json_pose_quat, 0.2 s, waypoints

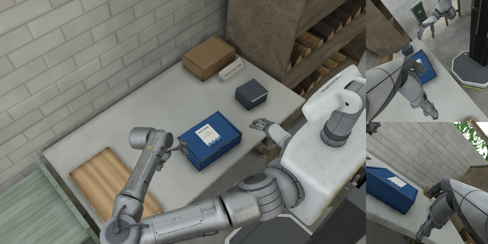R 341 -134 926, 54 -4 -84, 84 -7 54, 104, tips 9 -10 133, 25 112 135, 7 112 136, -11 113 132. L 469 248 1011, -5 11 -99, 5 99 11, 104, tips 9 10 133, 25 -113 135, 7 -113 136, -12 -113 131. Base. Camera -86 624 2173, 46 -37 -81, -67 -74 -4
{"right": {"position": [0.341, -0.134, 0.926], "rotation": [0.205, 0.705, 0.651, 0.193], "gripper": 0.104, "thumb": [0.009, -0.010, 0.133], "index": [0.025, 0.112, 0.135], "middle": [0.007, 0.112, 0.136], "ring": [-0.011, 0.113, 0.132]}, "left": {"position": [0.469, 0.248, 1.011], "rotation": [0.027, -0.026, -0.998, -0.054], "gripper": 0.104, "thumb": [0.009, 0.010, 0.133], "index": [0.025, -0.113, 0.135], "middle": [0.007, -0.113, 0.136], "ring": [-0.012, -0.113, 0.131]}, "base": [0.000, 0.000, 0.000]}

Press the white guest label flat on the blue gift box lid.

{"right": {"position": [0.341, -0.136, 0.927], "rotation": [0.208, 0.705, 0.650, 0.192]}, "left": {"position": [0.469, 0.252, 1.011], "rotation": [0.030, -0.026, -0.998, -0.057], "thumb": [0.009, 0.009, 0.133], "middle": [0.007, -0.112, 0.135], "ring": [-0.012, -0.112, 0.131]}}
